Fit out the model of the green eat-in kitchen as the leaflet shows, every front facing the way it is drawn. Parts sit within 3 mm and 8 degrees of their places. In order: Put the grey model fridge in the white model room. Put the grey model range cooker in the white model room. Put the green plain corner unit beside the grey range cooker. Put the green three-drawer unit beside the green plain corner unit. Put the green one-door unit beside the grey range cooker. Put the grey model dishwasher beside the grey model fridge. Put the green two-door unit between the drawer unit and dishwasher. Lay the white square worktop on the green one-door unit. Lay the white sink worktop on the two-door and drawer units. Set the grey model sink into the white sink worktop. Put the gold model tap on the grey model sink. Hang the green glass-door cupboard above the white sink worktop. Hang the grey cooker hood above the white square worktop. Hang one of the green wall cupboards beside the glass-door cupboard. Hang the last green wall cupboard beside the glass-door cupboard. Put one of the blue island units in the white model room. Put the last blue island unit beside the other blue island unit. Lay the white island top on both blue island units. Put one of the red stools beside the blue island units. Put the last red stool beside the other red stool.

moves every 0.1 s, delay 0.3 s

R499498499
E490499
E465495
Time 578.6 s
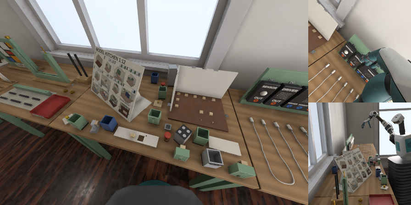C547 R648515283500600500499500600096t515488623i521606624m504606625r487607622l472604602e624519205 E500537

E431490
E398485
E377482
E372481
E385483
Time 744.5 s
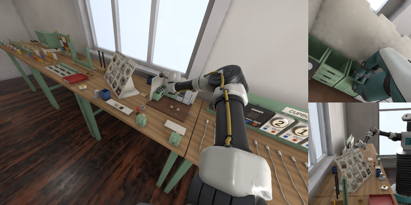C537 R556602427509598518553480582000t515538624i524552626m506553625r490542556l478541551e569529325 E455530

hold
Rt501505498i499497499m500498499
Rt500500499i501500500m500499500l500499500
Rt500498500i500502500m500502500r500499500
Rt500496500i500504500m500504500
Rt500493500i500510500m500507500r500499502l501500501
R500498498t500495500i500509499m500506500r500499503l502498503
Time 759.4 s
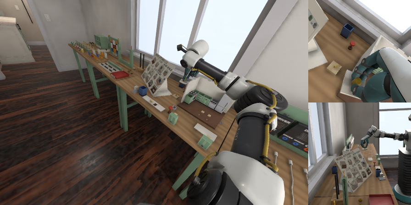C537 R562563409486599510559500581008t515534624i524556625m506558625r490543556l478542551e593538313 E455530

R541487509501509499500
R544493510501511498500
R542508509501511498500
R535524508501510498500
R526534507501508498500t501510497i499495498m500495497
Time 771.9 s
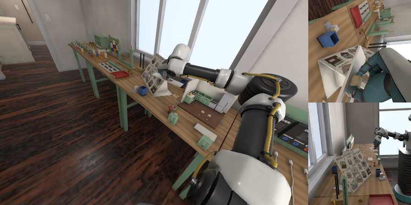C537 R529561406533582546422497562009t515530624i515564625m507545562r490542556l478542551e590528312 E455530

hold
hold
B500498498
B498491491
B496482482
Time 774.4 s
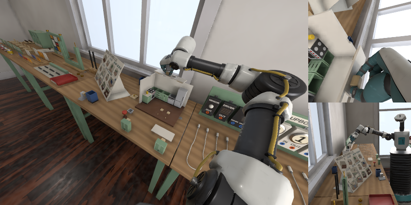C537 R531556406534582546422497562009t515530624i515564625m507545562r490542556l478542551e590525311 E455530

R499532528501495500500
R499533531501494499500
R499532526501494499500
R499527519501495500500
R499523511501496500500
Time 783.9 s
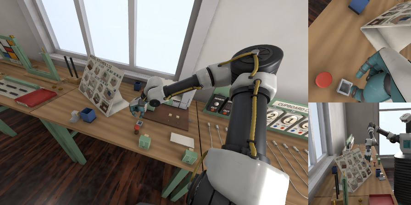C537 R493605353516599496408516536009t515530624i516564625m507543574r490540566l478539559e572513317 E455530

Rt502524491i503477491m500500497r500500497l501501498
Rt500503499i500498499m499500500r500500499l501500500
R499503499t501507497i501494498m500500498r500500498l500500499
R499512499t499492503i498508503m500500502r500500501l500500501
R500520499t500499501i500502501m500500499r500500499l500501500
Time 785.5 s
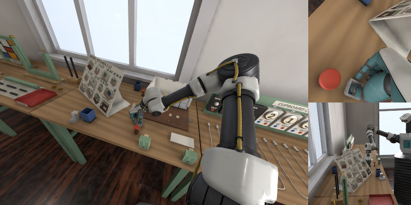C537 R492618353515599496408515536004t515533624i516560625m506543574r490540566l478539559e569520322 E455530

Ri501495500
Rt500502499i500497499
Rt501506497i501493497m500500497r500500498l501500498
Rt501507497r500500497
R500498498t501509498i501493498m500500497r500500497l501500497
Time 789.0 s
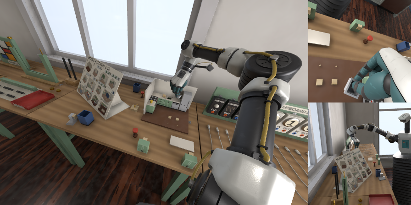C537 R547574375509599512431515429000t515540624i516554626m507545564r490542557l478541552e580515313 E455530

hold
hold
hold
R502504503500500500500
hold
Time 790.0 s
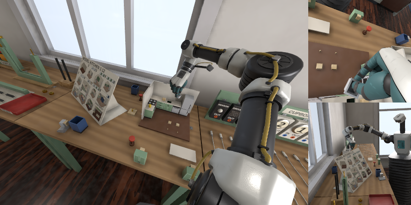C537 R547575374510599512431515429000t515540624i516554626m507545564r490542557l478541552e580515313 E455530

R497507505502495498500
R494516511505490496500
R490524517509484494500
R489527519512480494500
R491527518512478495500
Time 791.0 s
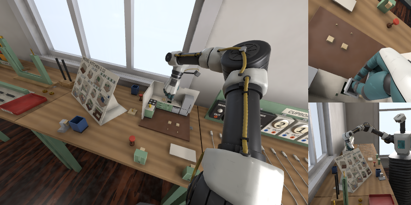C537 R542590385511593534461536415000t515540624i516554626m507545564r490542557l478541552e567512318 E455530

hold
hold
hold
R502497498495500510500
R503496499491499518500
R503497499492500517500
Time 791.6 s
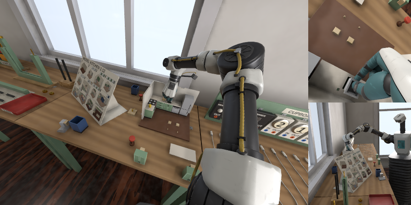C537 R541594387510592539467540414000t515540624i516554626m507545564r490542557l478541552e565513320 E455530

R501500499
R500500497
hold
hold
hold
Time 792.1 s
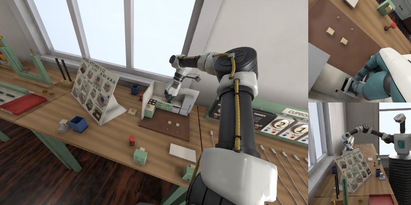C537 R541594387493595530461525411000t515540624i516554626m507545564r490542557l478541552e565517321 E455530

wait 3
R500498497
Rt502506498i501492497r499501500
R500498497
hold
hold
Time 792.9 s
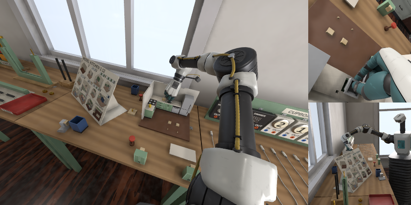C537 R542594387493595530461526411000t515540624i516554626m507545564r490542557l478541552e565517322 E455530

R500499497501498500500
R500501497501497500500
R500501497501497500500
R500501498
R501500499
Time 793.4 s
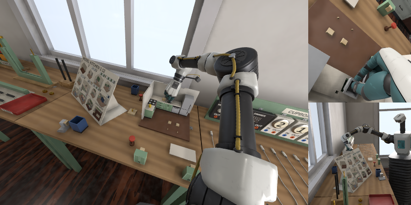C537 R542594386493595531462526411000t516539624i516553625m507545564r490542558l478541552e566517321 E455530

R502499499
R502499499
R502499498
R501499498501500499500
R500499498502500497500
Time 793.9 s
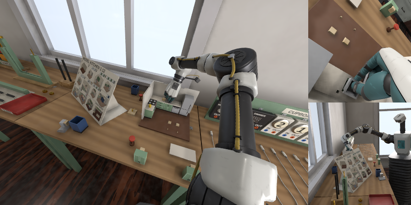C537 R542596387492595531464527410000t516539624i516553625m507545564r490542558l478541552e566517322 E455530

R499500497503500495500
R498501496503500494500
R498501496503500494500
R498501496504500493500
R498499497504500493500
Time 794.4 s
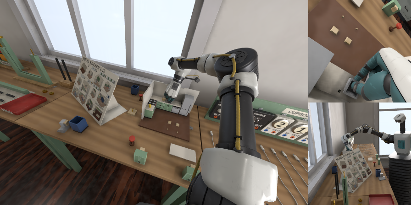C537 R542596387495594533465529411000t516539624i516553625m507545564r490542558l478541552e566517321 E455530

R498499496505500493500
R498498497503500495500
R499498497
Rt500508497i501495498
hold
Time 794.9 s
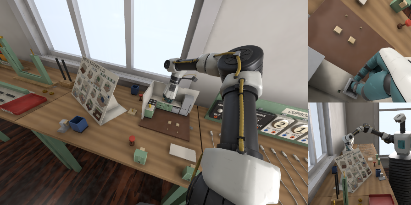C537 R542597386506592539469539413000t516538625i516553625m507545564r490542558l478541552e567515320 E455530

hold
Rt500504499i500497499
Rt500499500i500499500
Rt500497500i500502500
Rt500496500i499504500
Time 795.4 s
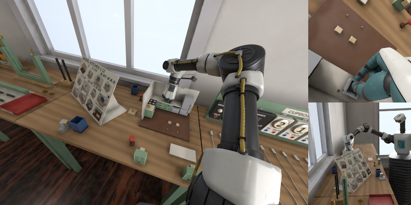C537 R541597386507591540470540413000t515539624i517554625m507545564r490542558l478541552e567514320 E455530

Rt500496500i499505500
hold
Ri499504500
Ri499504501
R501495498500501499500i499504501
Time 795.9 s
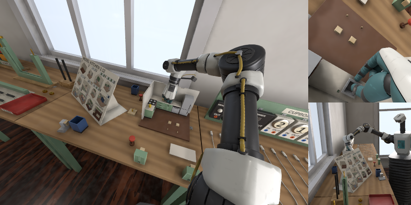C537 R541597386507591540470540413001t515534624i516555625m507545564r490542558l478541552e567514320 E455530

R502488496500502499500i499504501
R505484493500507497500i499504501m500500501
R510485489499516493500i500501500m500498503r500500503l500500502
R515488485499524489500m500498504r500500504l500499503
R516489484499529487500m500498504r500500504l500499503
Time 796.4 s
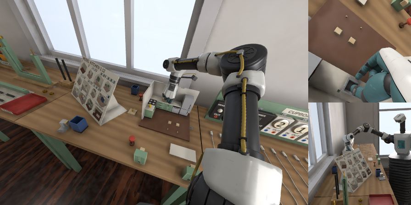C537 R542595386509591540469540414005t515533624i516560625m507545564r490542558l478541552e567514319 E455530

R515488484501531486500m500499504
R513487484504532486500m500500502r500500502l500500502
R511485485506533487500m500500502r500500502
R508485486508533488500m500500502r500500502l501500502
R506484488510533490500
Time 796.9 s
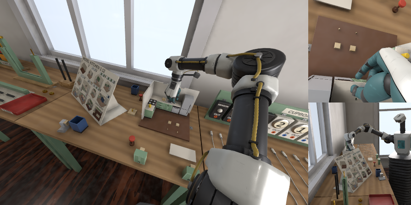C537 R550589380541587529444549433004t515532624i516561625m507542570r490542562l478540556e575515316 E455530

R503484489512532491500m500501502r500499501
R500483490514533493500l500500501
R498483491515533494500r500499501
R496482492516533496500m499501501l500499501
R494482493517532498500r500499501
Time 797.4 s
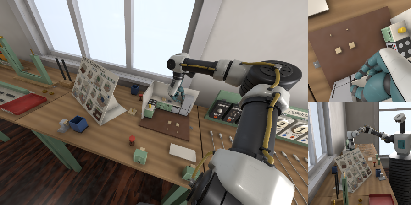C537 R554582374566574512429567477004t515532624i516561625m507542573r490542565l479540558e584520313 E455530

R492482493519532501500
R491481494520531503500
R490481495520530505500l501500500
R489480495520530506500
R488481496519529508500
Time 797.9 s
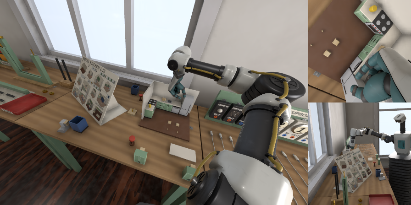C537 R551574370570571495434567535005t515532624i516561625m506543574r490540566l478539559e591527311 E455530

R488480496519527510500
R489481497518524510500
R490484497515520509500
R493488498510514507500
R496493498505507504500
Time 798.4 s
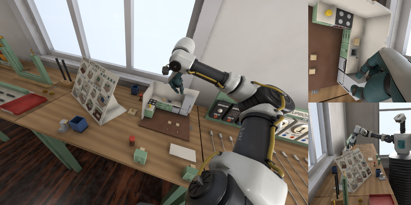C537 R546566368555583489455540580005t515532624i516561625m506543574r490540566l479539559e595536312 E455530

hold
hold
hold
hold
R499497499
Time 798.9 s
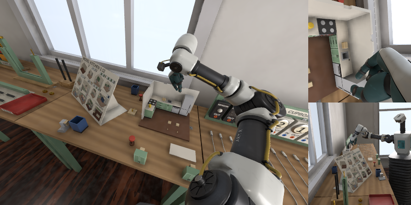C537 R543563368547588491466527590005t515532624i516561625m506543574r490540566l479539559e595541313 E455530

hold
hold
R499498499
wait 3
R499497499 B504502500
B511505500
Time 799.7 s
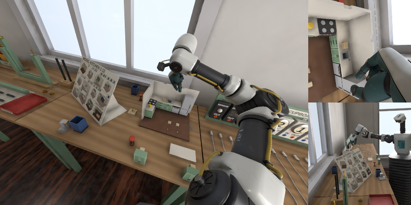C537 R543563368547588491466527590005t515532624i516561625m506543574r490540566l479539559e595540312 E455530

B520508500
B529511500
B536515500
B542518500
B546519500
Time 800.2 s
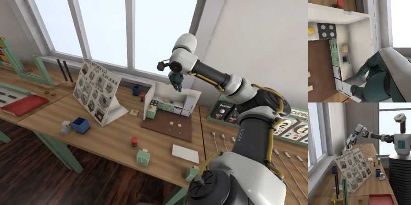C537 R543563368546588491466527590005t515532624i516561625m506543574r490540566l479539559e595539312 E455530

B549520500
B551521500
B552522500
B551521500
B549520500
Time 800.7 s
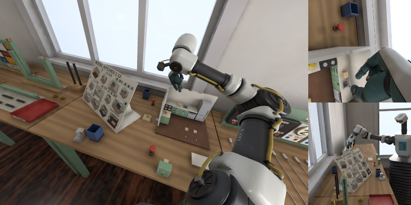C537 R543563368547588491466527590005t515532624i516561625m506543574r490540566l479539559e597539311 E455530

B545519500
B540517500
B533514500
B526511500
B519508500
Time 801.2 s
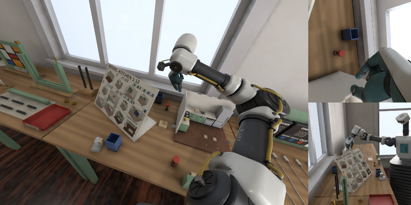C537 R543563368547588491466527590005t515532624i516561625m506543574r490540566l479539559e598539311 E455530

B510504500
hold
hold
hold
hold
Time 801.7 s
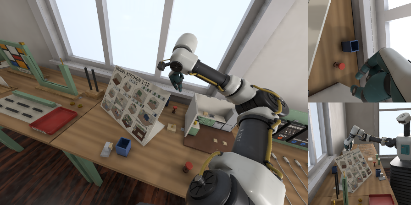C537 R544562368547588491466527590005t515532624i516561625m506543574r490540566l479539559e596540312 E455530

hold
hold
hold
hold
R500504499501508499500t500498500i500502500
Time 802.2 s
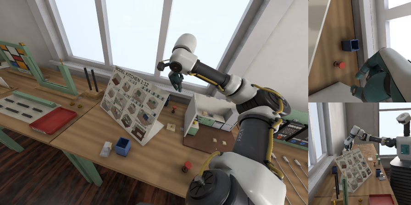C537 R543563368547588491466527590005t515532624i516561625m506543574r490540566l479539559e595539312 E455530

R500510499502517498500
R500511503502525497500i499502500
R500507508503528496500
R500504513503531495500
R500504515503534495500i500501500
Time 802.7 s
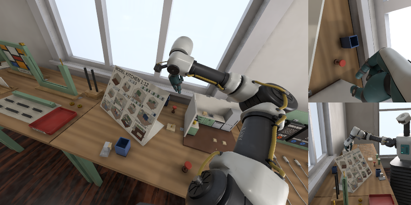C537 R543566368547587486480526594007t515531624i516562625m506544574r490540566l479539559e594535311 E455530

R500503515502535495500
R500504512502536495500
R500506507501535495500
R501508502500535494500
R502511497499535494500
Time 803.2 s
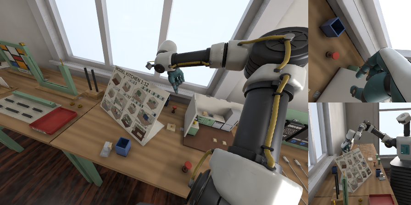C537 R543569374540584464534523591007t515531624i515563625m506544574r490540566l479539559e574504309 E455530

R502515492498536494500
R502519485498535495500
R502522480497535495500
R502525475497535496500
R503528471496535496500
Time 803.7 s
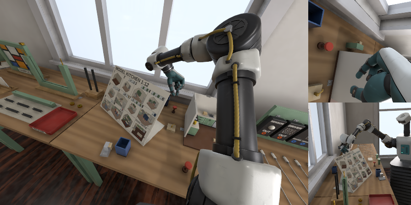C537 R543575373520581444582518555007t515531624i515563625m506544574r490540566l479539559e551502316 E455530

R503531468495534496500
R504533466495534497500
R505533469495532498500
R506531472496529499500
R507527479496524499500
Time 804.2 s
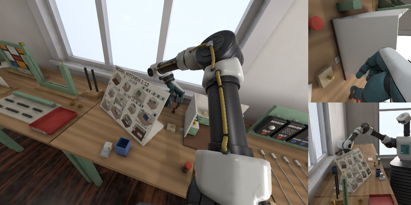C537 R543589361490576436599513500007t515531624i515563625m506544574r490540566l479539559e549509322 E455530

R506522486497519499500
R505513493498512499500
hold
R501499498500501500500
hold
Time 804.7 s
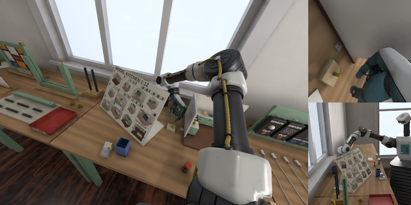C537 R545603351465573441590509458007t515531624i515563625m506544574r490540566l479539559e560519324 E455530

R500498498
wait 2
R500505498
R500514499
R500520499500501500500
R500520499
R500517498
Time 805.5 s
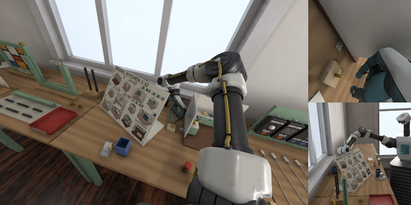C537 R545604351464573442589509456007t515531624i515563625m506544574r490540566l479539559e561520325 E455530

R501513498
R500508498
hold
hold
hold
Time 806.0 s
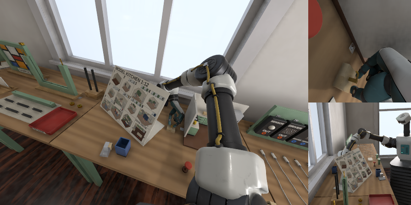C537 R545614351463573442589509455007t515531624i515563625m506544574r490540566l479539559e556524328 E455530

hold
hold
R501498498
hold
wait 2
Rt500505500i500496500
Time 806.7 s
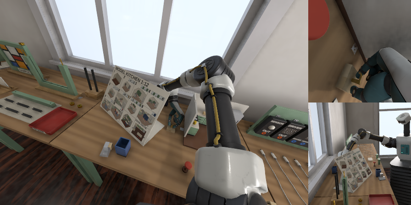C537 R545615351463573442589509455007t515531624i515563625m506544574r490540566l479539559e555525328 E455530

hold
Rt500505500i500496500
Rt500505500i501496500
Rt500504500i501496500
Rt500501499i500499499
Rt501505498i501495498m500500499r500500499l500500499
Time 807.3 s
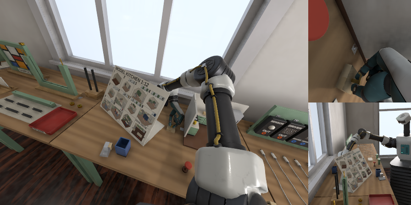C537 R545615351463573442589509455001t515536624i516559625m506543574r490540566l479539559e556525328 E455530

Rt501507497i501494497m500500497r500500497l500500497
R500496498i501494498l501500497
R501489498m500500497r500500497
R500481498m500500497r500500497l501501498
R496474498m500500497l500500498
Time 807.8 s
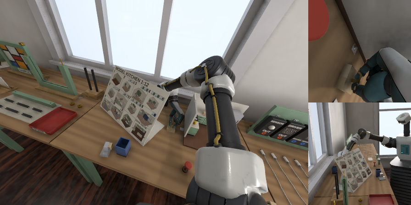C537 R545615351463573442589509455000t515537624i517557625m506544572r490540564l479539557e556525328 E455530

R491468499500499500500m500500497r500500497l500500498
R488461500501497501500
R489460502503492503500m500500497r500501498l500501498
R495468507507482506500
R501478513509473508500
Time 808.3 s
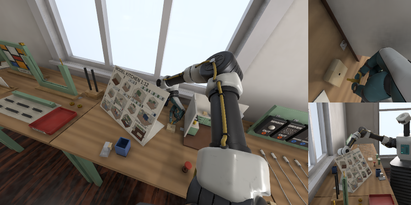C537 R543605351464573442589509456000t515537624i516557625m506544568r490540560l479539554e558521326 E455530

R503483517510468509500m500501499r500501499l500501499
R502483518510467509500
R500482518510466508500
R498482518509465507500
R495482518508465505500
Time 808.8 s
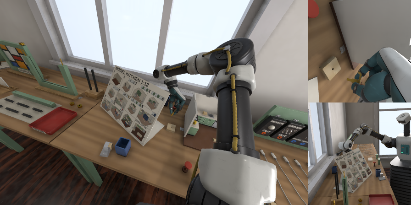C537 R543593357477576440597523493000t515537624i516557625m506545565r490541558l478541552e560512321 E455530

R493482518507465504500
R491481518507465503500
R490482518506465502500
R488482517506465501500
R486482516506465500500
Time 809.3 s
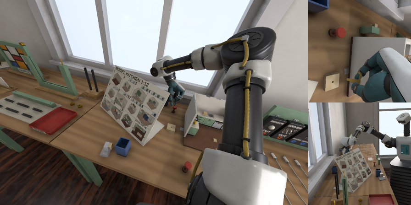C537 R542585366504583444581530550000t515537624i516557625m506545565r490542558l478541552e562506316 E455530

R484481514506464499500
R482482513505464498500
R480482512505465497500
R479482511506465495500
R477482509506466494500
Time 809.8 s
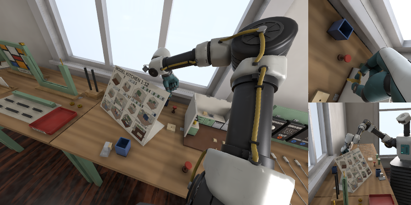C537 R536577376532587464537524590000t515537624i516557625m506545565r490542558l478541552e564502312 E455530

R475482507506465493500
R474482504507466493500
R473483502507466492500
R473483500508468491500
R474484498507470491500
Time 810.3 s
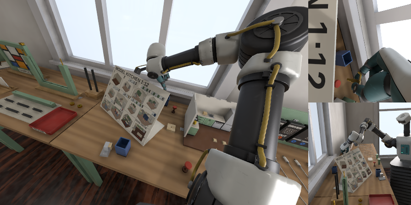C537 R526569382553585497483514597000t515537624i516557625m506545565r490542558l478541552e564498309 E455530

R476486496507475492500
R482489496505481494500
R490493497503489496500t502506499r500501499
hold
hold
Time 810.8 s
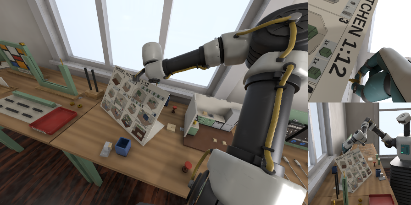C537 R514562384557574534440509579000t515537624i516557625m506545565r490542558l478541552e567497307 E455530

hold
hold
B499500495
B496499484
B492497469
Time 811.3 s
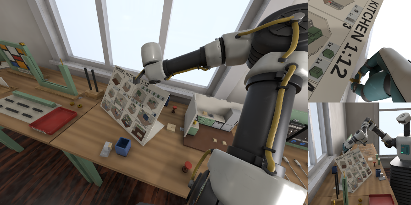C537 R512561384556573539435510575000t516537624i516557625m506545565r490542557l478541552e567497306 E455530

B487496454
R502498498 B484495442
B482494433
B480494427
B479494423
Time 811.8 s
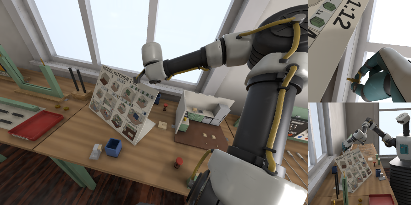C537 R513561383557573539435510576000t516537624i516557625m506545565r490542557l478541552e566497307 E455530

B480495424
B481495427
B482495434
B485495444
B489496457
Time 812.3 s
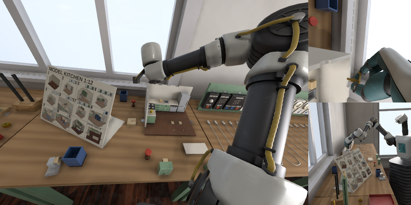C537 R512561383556573539435510576000t516537624i516557625m506545565r490542557l478541552e564497308 E455530

B492497470
B496499486
Rt499506498
hold
hold
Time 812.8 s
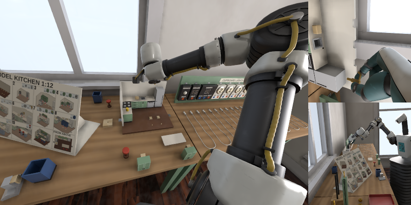C537 R512561384556573539435510575000t516537624i516557625m506545565r490542557l478541552e566497307 E455530

hold
hold
hold
hold
hold
